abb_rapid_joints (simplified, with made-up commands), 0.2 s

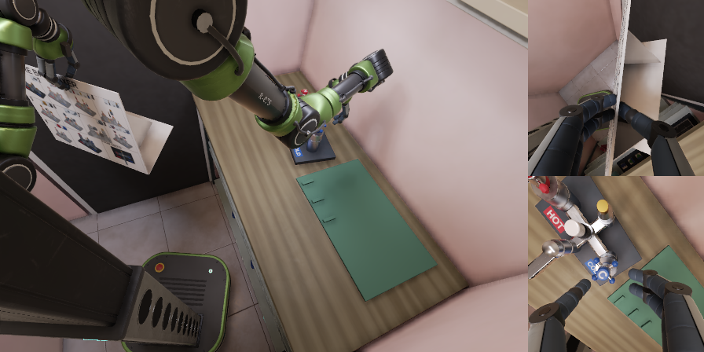R joints 46 33 64 38 -113 67, 525 -575 1056, 7 -2 -100, -24 -97 0, 53, tips 0 -45 148, 12 25 147, -12 25 147. L joints -8 -4 142 -5 -103 160, 409 222 1197, -4 29 -96, 94 -32 -13, 0, tips 0 7 144, 12 -6 146, -12 -7 146. Torso joints 827. Base. Camera -176 -321 1671, 56 -4 -82, 4 -100 8
T_ROB_R: MoveAbsJ [45.6,33.5,63.6,38.4,-112.5,67.0], v10, fine, tool0;
T_ROB_R: g_MoveTo 52.8;
T_ROB_R: Set_thumb [0.0,-44.7,147.9];
T_ROB_R: Set_index [11.5,25.3,146.5];
T_ROB_R: Set_middle [-11.5,25.2,146.6];
T_ROB_L: MoveAbsJ [-8.1,-4.2,142.2,-5.4,-103.1,159.9], v10, fine, tool0;
T_ROB_L: g_MoveTo 0.0;
T_ROB_L: Set_thumb [0.0,7.3,144.5];
T_ROB_L: Set_index [11.5,-6.1,145.5];
T_ROB_L: Set_middle [-11.5,-6.8,145.8];
Set_torso [826.8];
Set_base [0.0,0.0,0.0];

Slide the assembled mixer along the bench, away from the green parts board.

T_ROB_R: MoveAbsJ [49.2,21.6,81.9,44.7,-108.4,62.3], v400, fine, tool0;
T_ROB_R: g_MoveTo 37.2;
T_ROB_R: Set_thumb [0.0,-27.8,145.9];
T_ROB_R: Set_index [11.5,25.7,146.5];
T_ROB_R: Set_middle [-11.5,25.6,146.5];
T_ROB_L: MoveAbsJ [-8.2,-4.3,142.5,-5.4,-103.1,159.9], v20, fine, tool0;
T_ROB_L: Set_thumb [0.0,-17.3,129.9];
T_ROB_L: Set_index [11.5,17.0,131.5];
T_ROB_L: Set_middle [-11.5,16.6,132.4];
